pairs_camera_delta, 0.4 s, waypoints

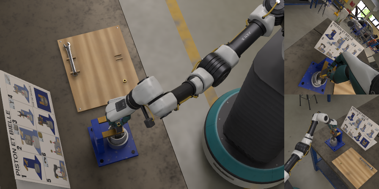R -83 102 1643, -3 44 90, -98 17 -11, 2, tips 13 34 125, 16 57 126, 7 45 70, -10 40 63, -22 40 57. Base. Camera 1751, 3 -44 -90

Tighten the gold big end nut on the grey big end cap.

position x=+0 y=+0 z=+0 grip=+7 thumb thumb_x=+2 thumb_y=-5 thumb_z=+0 index index_x=+0 index_y=+6 index_z=+0 middle middle_x=+0 middle_y=+0 middle_z=-1 ring ring_x=+0 ring_y=+0 ring_z=-1 little little_x=+0 little_y=+0 little_z=+0 | base forward=+0 left=+0 turn_left=+0.0
